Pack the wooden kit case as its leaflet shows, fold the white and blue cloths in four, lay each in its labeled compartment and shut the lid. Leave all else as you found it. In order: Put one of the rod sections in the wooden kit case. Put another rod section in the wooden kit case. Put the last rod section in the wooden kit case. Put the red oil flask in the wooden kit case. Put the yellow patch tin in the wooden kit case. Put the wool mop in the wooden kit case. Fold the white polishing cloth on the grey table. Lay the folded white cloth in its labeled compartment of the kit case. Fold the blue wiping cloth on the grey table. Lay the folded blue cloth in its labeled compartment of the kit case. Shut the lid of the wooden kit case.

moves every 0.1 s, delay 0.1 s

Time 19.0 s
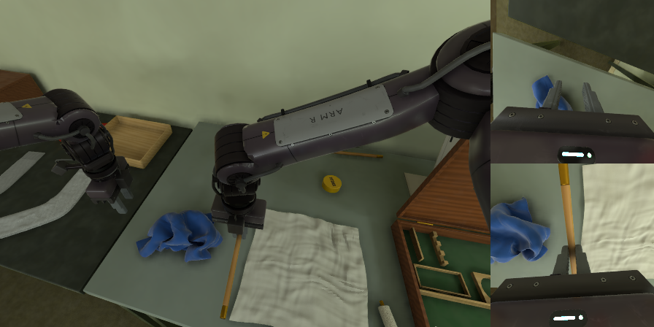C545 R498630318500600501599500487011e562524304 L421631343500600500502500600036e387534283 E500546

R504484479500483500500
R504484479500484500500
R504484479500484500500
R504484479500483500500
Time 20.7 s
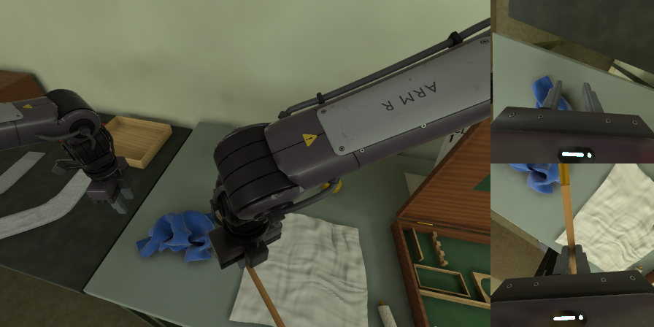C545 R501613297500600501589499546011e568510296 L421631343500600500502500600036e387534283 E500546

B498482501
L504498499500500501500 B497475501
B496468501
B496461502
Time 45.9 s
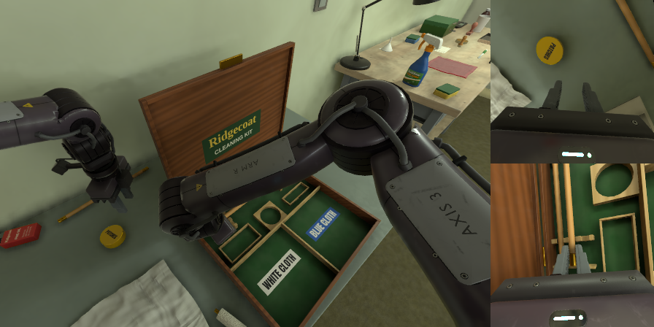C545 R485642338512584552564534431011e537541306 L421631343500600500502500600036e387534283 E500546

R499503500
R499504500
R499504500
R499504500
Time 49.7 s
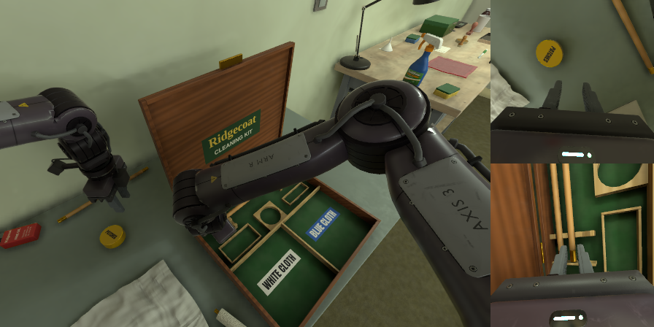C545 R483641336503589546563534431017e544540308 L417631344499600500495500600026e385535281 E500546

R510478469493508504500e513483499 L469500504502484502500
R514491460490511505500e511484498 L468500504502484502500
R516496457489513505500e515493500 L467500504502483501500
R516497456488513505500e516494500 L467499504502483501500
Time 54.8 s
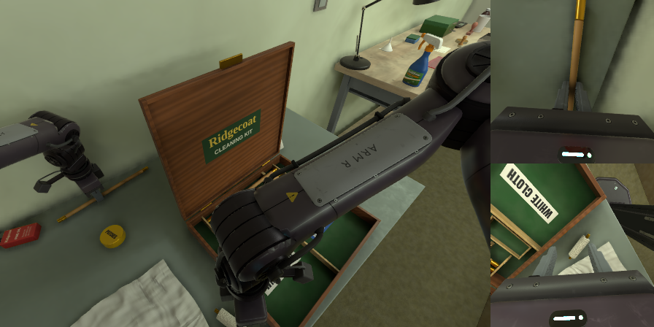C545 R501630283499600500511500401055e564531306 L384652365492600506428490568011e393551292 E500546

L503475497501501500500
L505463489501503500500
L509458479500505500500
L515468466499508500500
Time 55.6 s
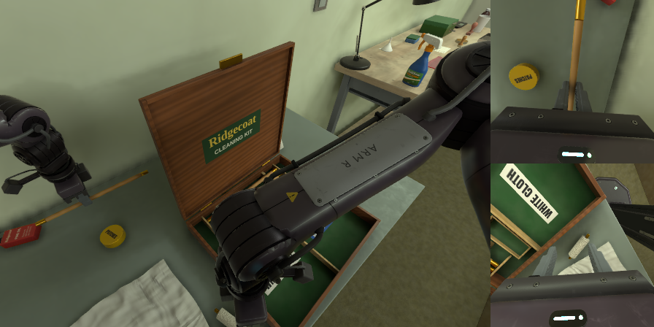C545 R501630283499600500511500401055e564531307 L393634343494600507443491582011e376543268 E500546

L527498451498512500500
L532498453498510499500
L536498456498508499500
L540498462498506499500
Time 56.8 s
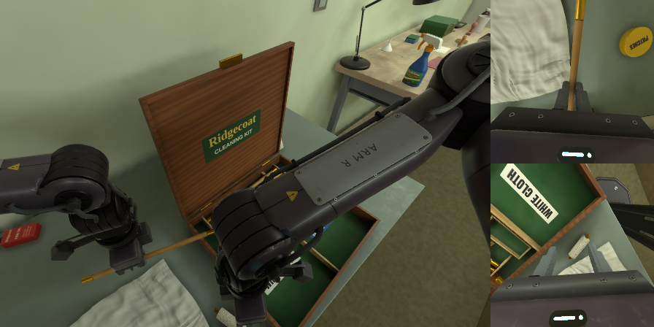C545 R501630284499600500511500401055e564531307 L447633308496600504459494591011e388538286 E500546

L547500527503493501500e549487543
L546499529504493501500e548495536
L546499528503493501500e552493531
L546499528503493502500e555490526
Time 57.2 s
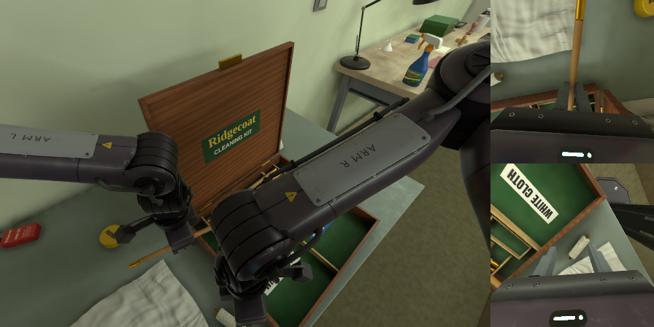C545 R500630283499600500511500401055e563531307 L467633320493599508450490586011e410533302 E500546

L546499528504494502500e554496521
L546500528504494501500e550501516
L545500528504493501500e553498511
L545500529504493501500e556498507
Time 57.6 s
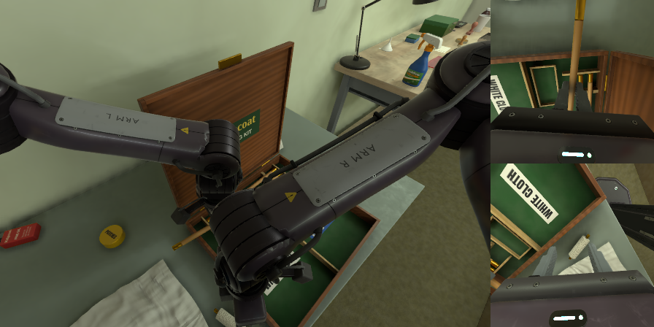C545 R500630283499600500511500401055e563531306 L488633332489599511442485580011e434532309 E500546

L543501529504494501500e553505504
L534509526503495501500e544513502
L522517523503496500500
L509519517
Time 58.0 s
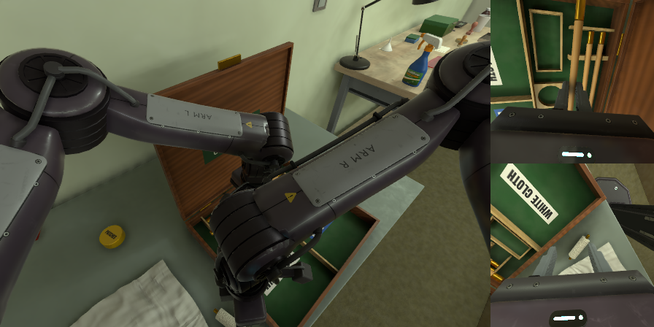C545 R500631283499600500511500401055e563531307 L504636344486598515435480573011e454536310 E500546

L498516509501499500500
L495508503
hold
hold
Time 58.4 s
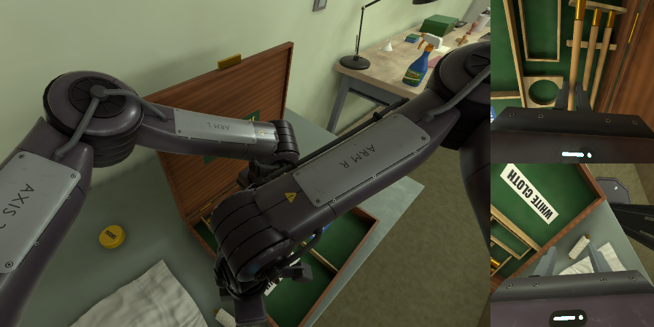C545 R500631283499600500511500401055e563531306 L505642348486598516434479572011e456540310 E500546

hold
L500500499
hold
L499500499
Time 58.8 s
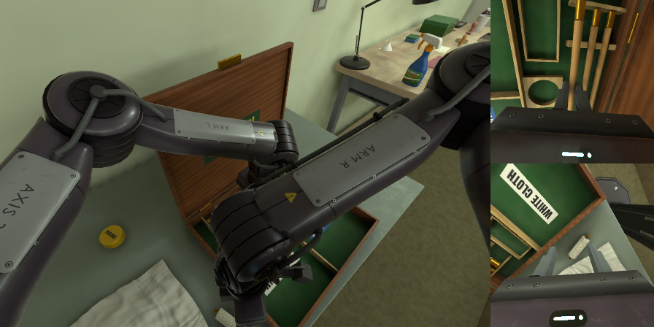C545 R500631283499600500511500401055e563531306 L505642348486598516434479572011e456540310 E500546

L498502499
L498503500
L498504501
L498504500
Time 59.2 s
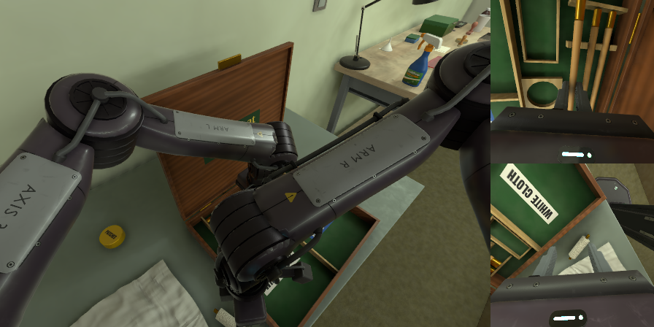C545 R500631283499600500511500401055e563531306 L505644349486598516434479572011e455541310 E500546

L498504500
L499503500
L499504499
L499504499
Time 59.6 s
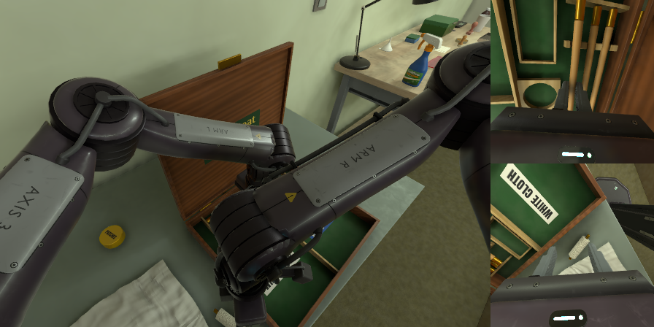C545 R500631283499600500511500401055e563531306 L504646349486598516434479572011e456542310 E500546

L499504499
L500504499
L500504499
L500503499
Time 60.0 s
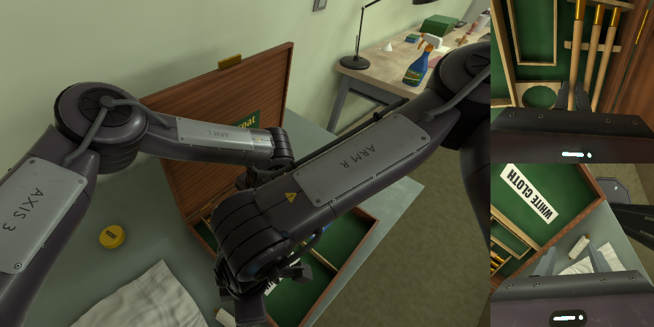C545 R500631283499600500511500401055e563531306 L504648349486598516434479572011e456544310 E500546

hold
hold
L500499499
hold
hold
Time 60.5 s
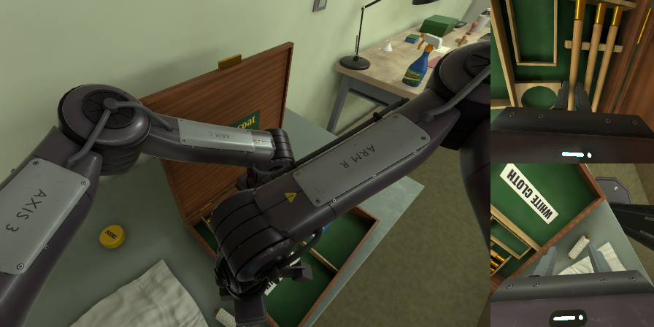C545 R500631283499600500511500401055e563531306 L504648349486598516434479572011e456544310 E500546

hold
L499499499500500500510
L499499499500500500506
hold
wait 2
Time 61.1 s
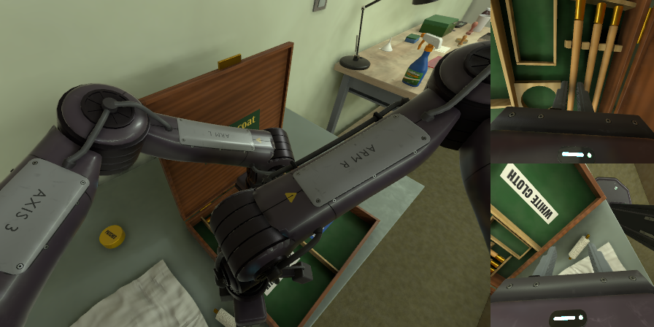C545 R500631283499600500511500401055e563531306 L504648350486598516434479572020e456544310 E500546

R500498499500503500500 L501493497
R500495499500506499500 L502484495
R499491498500510499500 L498474492500501499500
R499488498500513500500 L491468487499502499540
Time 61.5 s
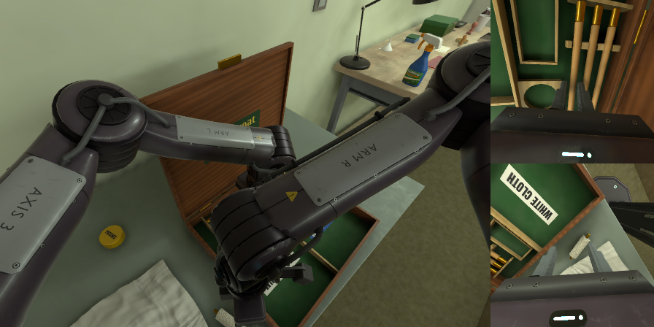C545 R500629283500600500505500400055e563530306 L505644348486598516434479572017e453540310 E500546

R499486499500515500500e505489496 L478473479497503498540
R499485499500516499500e502481494 L467486470495504497540
R499485499500517499500e502484494 L460494465495505497540
R499485499500517500500 L459495463495506497540
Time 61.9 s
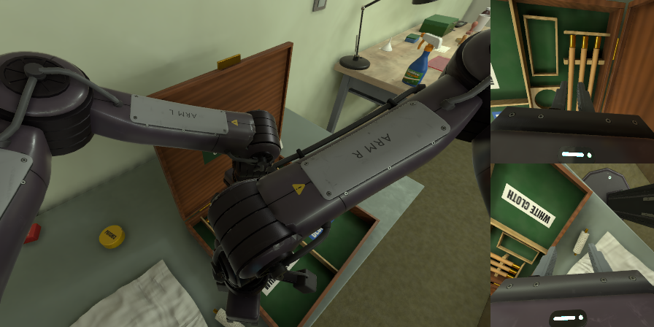C545 R500623283500600500481500402055e564524304 L494634338490599512438485577022e434533309 E500546

R499485499500516500500 L460495463495506496540e449492486
R500486499500516499500 L461495463494506496532e450493482
R501487498500515499500 L462495465495505497500
R500488499500514500500e504491495 L465495468495505497500
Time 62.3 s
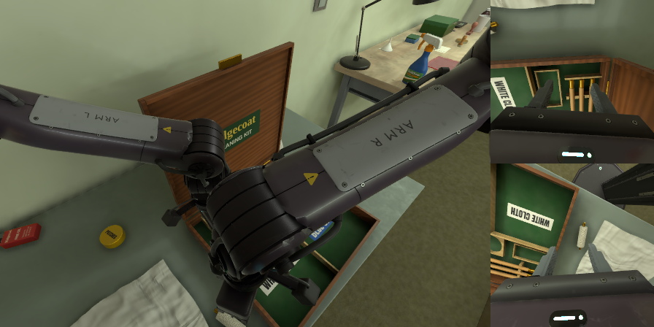C545 R500617283500600499457500410055e566522303 L476632323497600505444494583076e412530302 E500546

R501490499501511500500e502487494 L473497475496504498500
R501493499501507500500e501488494 L482498483497502499500
R501497499500503500500e500492496 L492498490499501499500
Re501498499 L498499496
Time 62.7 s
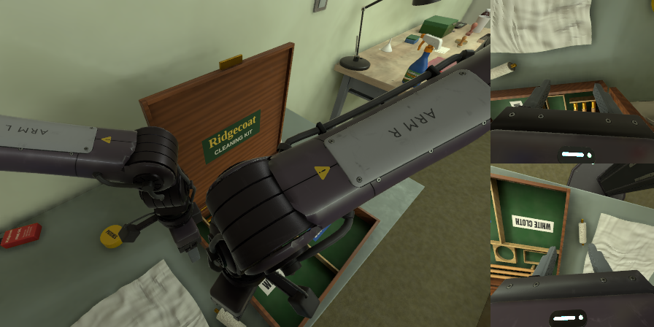C545 R500613283500600500445500417055e567517301 L465631314501600500448500586076e401530295 E500546

hold
R501499499
hold
hold
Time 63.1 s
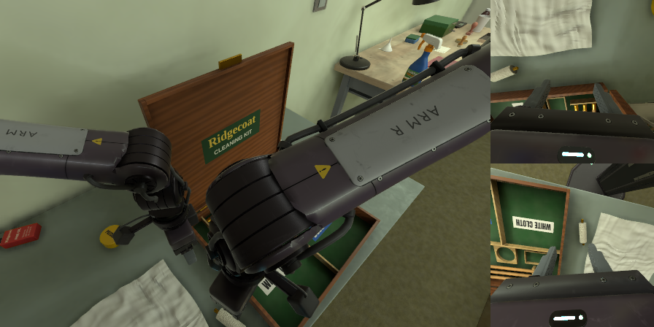C545 R500613283500600500445500417055e567517301 L465631313501600500448500586076e401530295 E500546

hold
R500500498 L500500499
hold
hold
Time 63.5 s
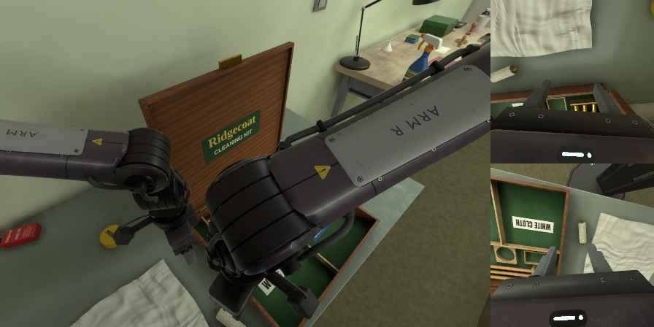C545 R500613283500600500445500417055e566517301 L465631313501600500448500586076e401530295 E500546

hold
R501497499e501498500 L501496499e503496502
R501490499e501491500 L501489499e503489502
R501481499e501483500 L501481499e502483501
R501476498e502479499 L501476499e501479501
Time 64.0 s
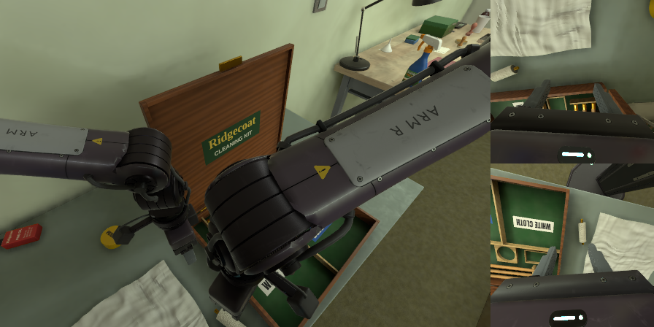C545 R500613283500600500445500417055e567516301 L465631313501600500448500586076e401528295 E500546

R501475498e502478499 L501475499e501479500
R501476499e502479499 L500476499e501480501
R501479499e501480500 L500479499e501480501
R500484499e499482502 L501484499e503482503
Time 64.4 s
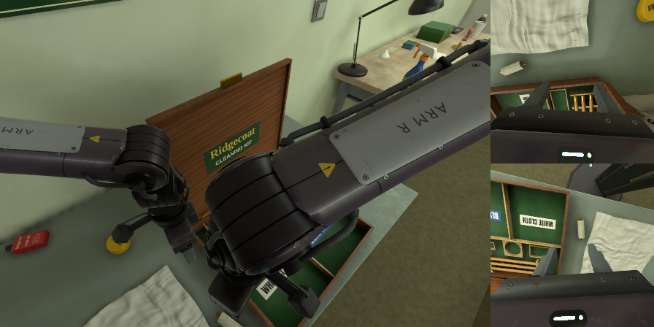C545 R500612283500600500445500417055e567515300 L465630314501600500448500586076e400528295 E500546

R501492499e499489502 L501491499e503489504
R501498499
hold
hold
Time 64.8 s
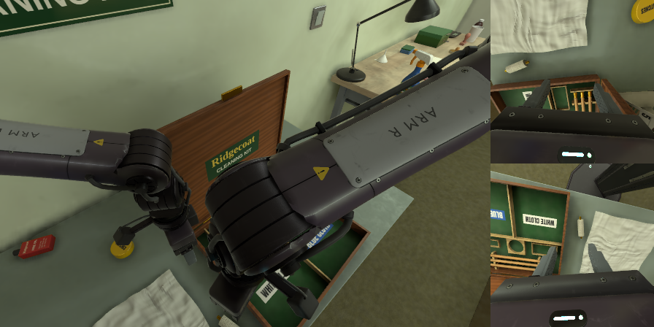C545 R500614283500600500445500417055e566517301 L465632314501600500448500586076e401530295 E500546

hold
L491500500500501501500
L479502502
L466503504500501500500
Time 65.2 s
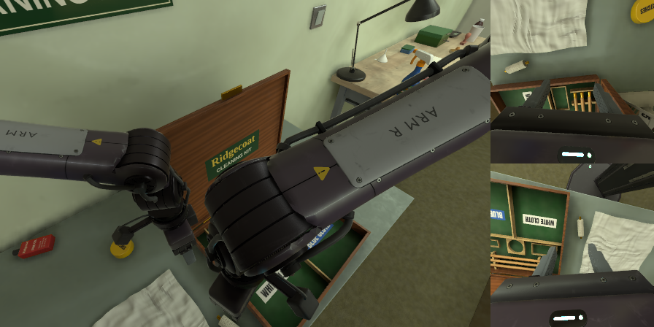C545 R500614283500600500445500417055e566517301 L462632314500600500449500586076e397531293 E500546

L456503506500502500500
L451504507500503500500e472505471
L450505506500503500500e474506470
L451504506500502500500e476514471
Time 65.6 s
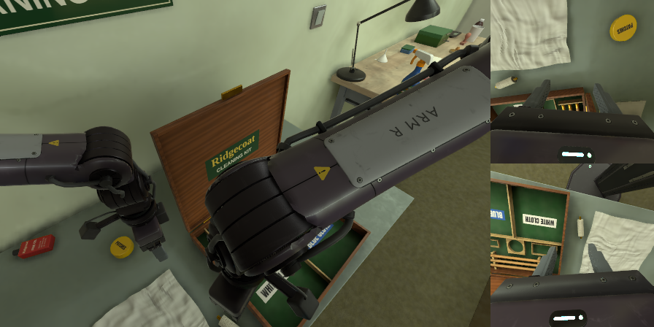C545 R500613283500600500445500417055e567517301 L443634318501600500452501588076e385533280 E500546

L451504507500502501500e479518473
L451505507500503501500e483515475
L451504507e487510477
L451504506500502501500e489511479
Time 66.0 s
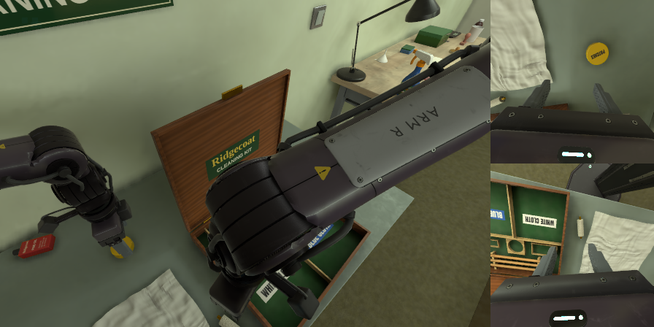C545 R500614283500600500445500417055e567517301 L420636321501600499455501589076e376540268 E500546

L451504507501503501500e492513483
L451504507501503501500
L451504506500502501500
L451504506500502501500
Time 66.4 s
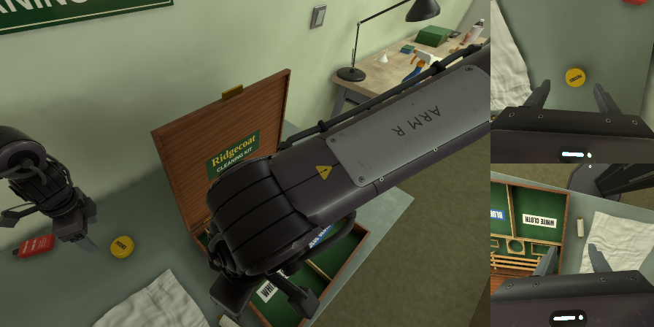C545 R500613283500600500445500417055e567517301 L398638325500600500459500591076e373545260 E500546

L451504507500503500500
L451504507500503500500
L451504507500502501500
L452504507501502501500
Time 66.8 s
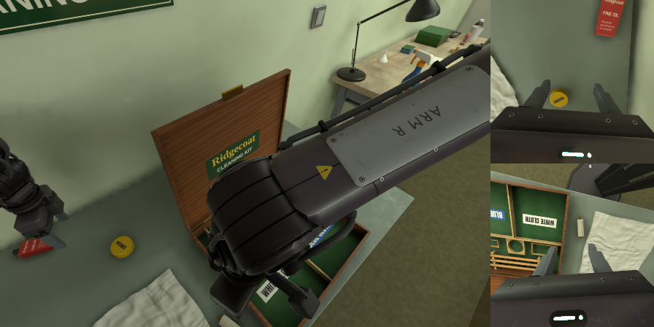C545 R501613283500600500445500417055e567517301 L376641329501600499462501593076e373546260 E500546

L452504507501503501500
L456503506
L462502505500502501500
L472502504
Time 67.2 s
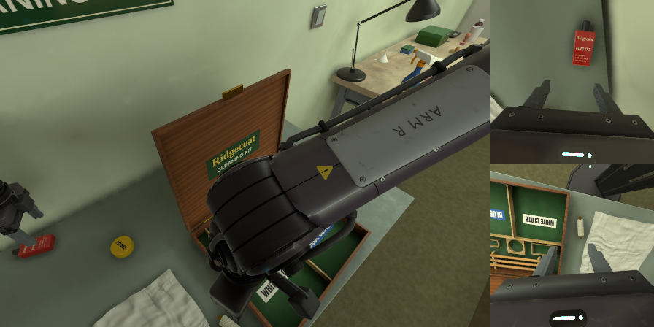C545 R501613283500600500445500417055e568517301 L355643332500600500465500594076e375546267 E500546

L482501502
L492499500
hold
hold
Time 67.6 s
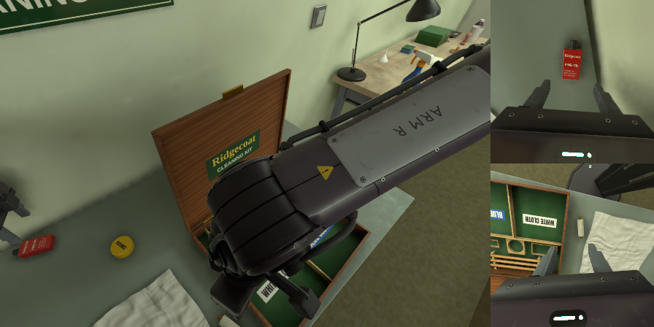C545 R501613283500600500445500417055e568517300 L348644334500600499466500594076e377547270 E500546

hold
hold
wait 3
L502498498
hold
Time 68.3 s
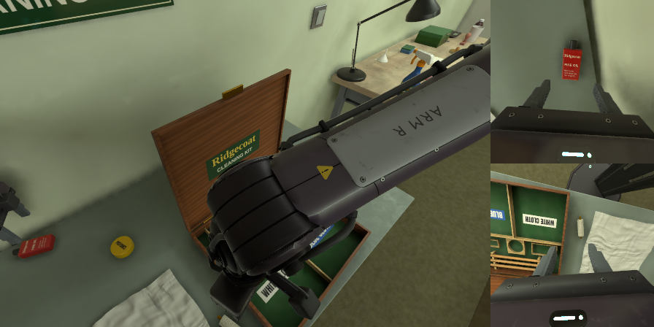C545 R501613283500600500445500417055e568517301 L348644334499600500466500594076e376547269 E500546

hold
hold
L502509498500501500500e501509505
L503520498e503515507
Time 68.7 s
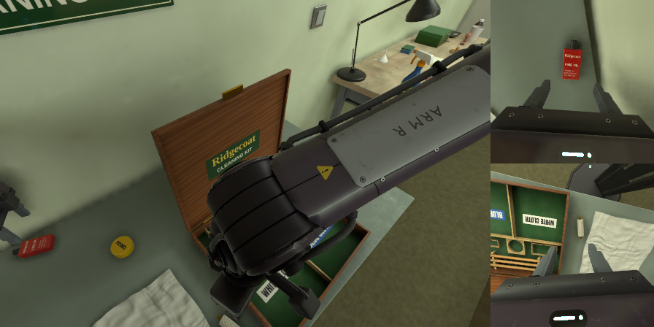C545 R501613283500600500445500417055e567517301 L349645334499600500467500594076e376548270 E500546

L503531497
L504535498501501500500
L504532498
L503525499
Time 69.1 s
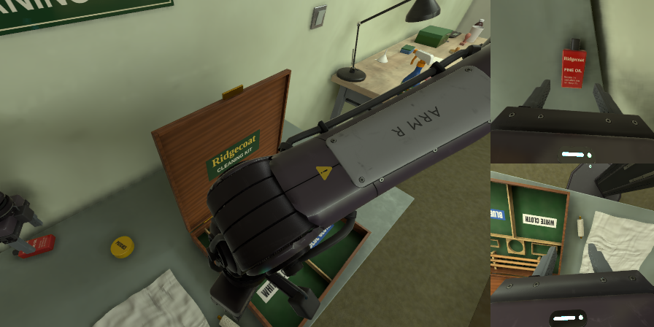C545 R501613283500600500445500417055e568517301 L350660333500600500468500595076e378555272 E500546

L501519499
L501514499
L502507499
L501501498500500500500
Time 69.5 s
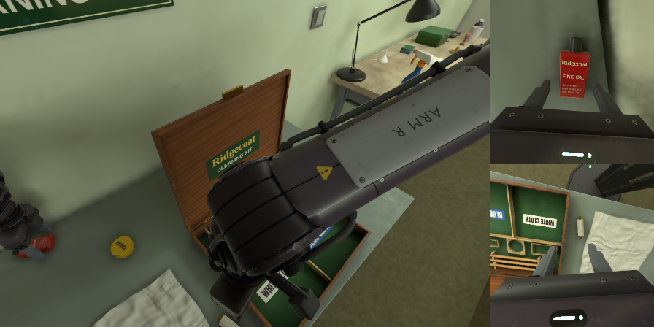C545 R501613283500600500445500417055e567517301 L350667333500600500468500595076e380558275 E500546

hold
L501498498500500500464
hold
hold
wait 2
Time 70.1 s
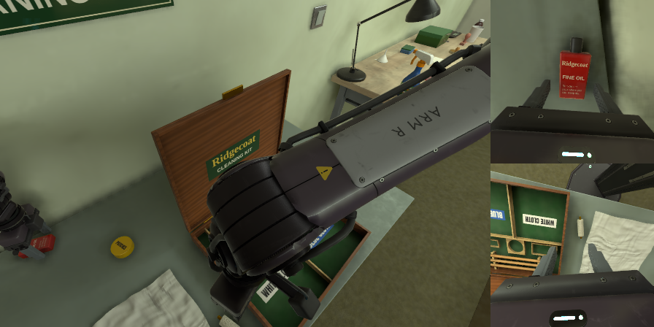C545 R501613283500600500445500417055e567517301 L350667333500600500468500595068e380558275 E500546

hold
hold
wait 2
L501499499500500500492
hold
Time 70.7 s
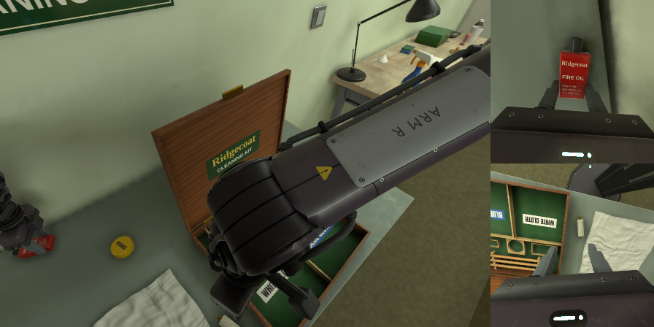C545 R501613283500600500445500417055e567517301 L349667333500600500468500595045e380559275 E500546

hold
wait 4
L502487499
L504474498500501500500
L511462496500503500500
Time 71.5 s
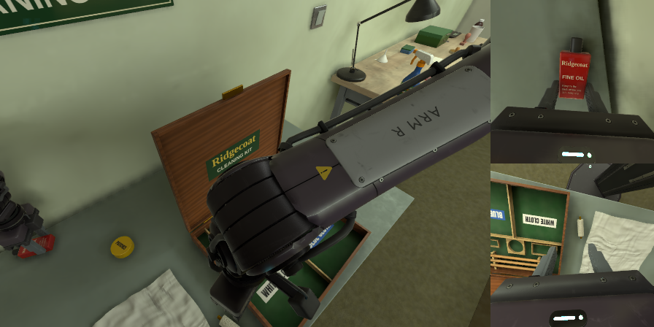C545 R501613283500600500445500417055e568517300 L350664333500600500468500595045e378556273 E500546

L521458492500507500500
L536469488500512500500
L547484485500516500500
L550494484500518500500
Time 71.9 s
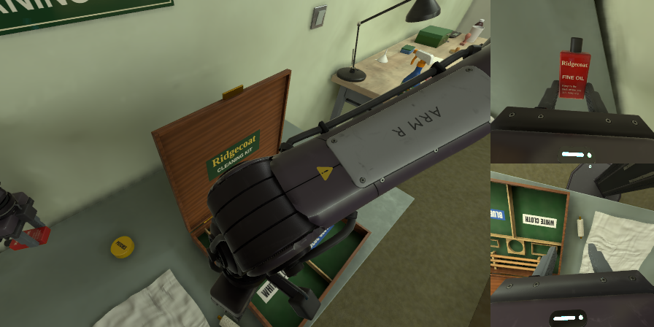C545 R501613283500600500445500417055e568517301 L361650330500600500481500598045e373551261 E500546

L550498485500519500500
L551499485500519500500
Re499500500 L551499485500518499500e499497498
L551498484500518499500
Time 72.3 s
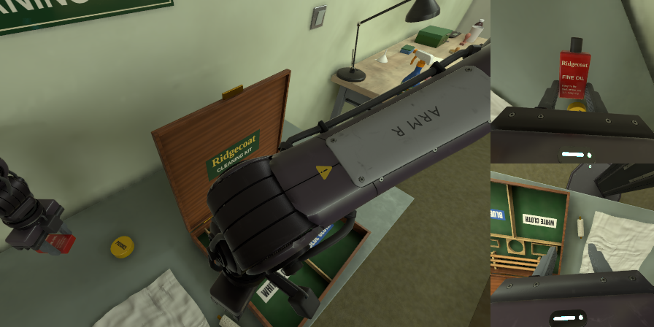C545 R501613283500600500445500417055e567517301 L383649323499600501510499599045e371550255 E500546

L550498484500518500500
L550499483499518500500
L551499485499519500500
L551498486500519500500
